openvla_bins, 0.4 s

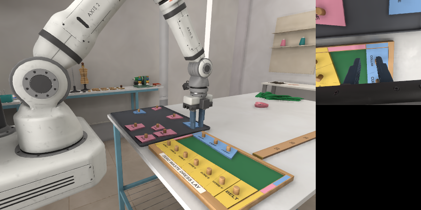R 157 79 691, 1 96 26, 87 -14 47, 30. Base. Camera 318, 0 -97 -25

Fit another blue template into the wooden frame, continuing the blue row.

83 113 185 128 128 128 70 128 128 128
